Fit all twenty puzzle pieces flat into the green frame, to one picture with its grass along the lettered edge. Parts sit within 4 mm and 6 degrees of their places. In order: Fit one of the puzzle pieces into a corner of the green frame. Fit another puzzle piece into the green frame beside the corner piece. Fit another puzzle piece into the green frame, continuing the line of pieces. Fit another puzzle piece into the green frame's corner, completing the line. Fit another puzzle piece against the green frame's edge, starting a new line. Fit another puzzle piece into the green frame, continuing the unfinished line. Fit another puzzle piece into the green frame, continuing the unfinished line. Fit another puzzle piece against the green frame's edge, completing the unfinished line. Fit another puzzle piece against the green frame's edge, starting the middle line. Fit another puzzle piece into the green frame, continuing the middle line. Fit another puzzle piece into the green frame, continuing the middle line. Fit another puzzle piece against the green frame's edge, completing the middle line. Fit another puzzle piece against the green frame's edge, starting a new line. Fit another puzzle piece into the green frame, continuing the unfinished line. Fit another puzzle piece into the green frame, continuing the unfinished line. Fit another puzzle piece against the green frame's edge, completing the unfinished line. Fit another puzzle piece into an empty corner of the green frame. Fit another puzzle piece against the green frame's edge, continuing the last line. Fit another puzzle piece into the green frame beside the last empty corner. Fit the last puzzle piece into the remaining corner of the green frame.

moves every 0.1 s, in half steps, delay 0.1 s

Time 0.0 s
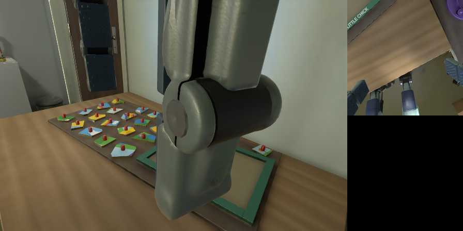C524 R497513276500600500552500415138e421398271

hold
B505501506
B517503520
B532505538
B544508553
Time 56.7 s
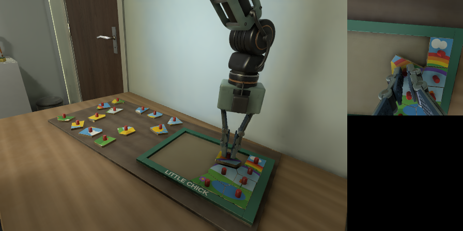C524 R544571353500600501596500472011e484443324

R499512496
hold
hold
R499502498498500501517
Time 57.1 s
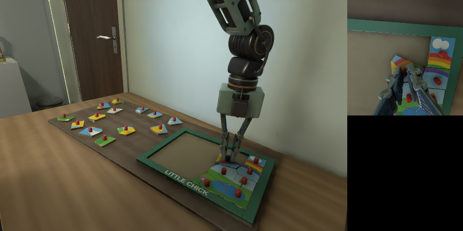C524 R544573352500600501596500472011e484445323

hold
R500502500
hold
R501496502
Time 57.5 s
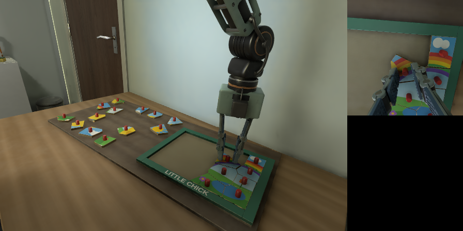C524 R544573352500600501596501472028e484445324

R501480502
R499464506502500499500
R482472516
R462488532
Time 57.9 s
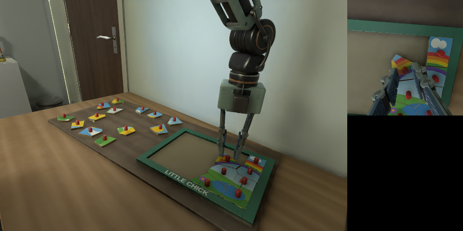C524 R544568353500600501596500472028e482441324

R432498556501502502500
R409496575500504500500
R397496583500504500500
R397496583498504501500e444474559
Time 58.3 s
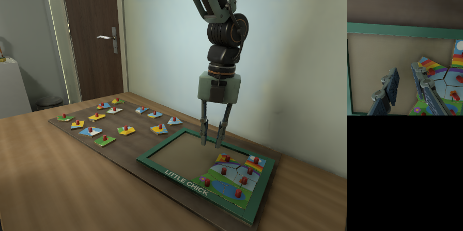C524 R528567366500600502596500471028e473434332

R397496583e441478559
R396496584500502500500
R396498584501504502500
R397498583
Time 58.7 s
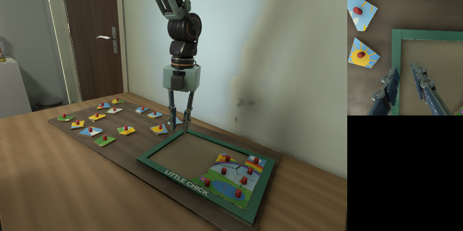C524 R505566384500600501595500468028e461430345

R397500583500502503500
R397500583500504500500
R397500583500504500500
R394500586
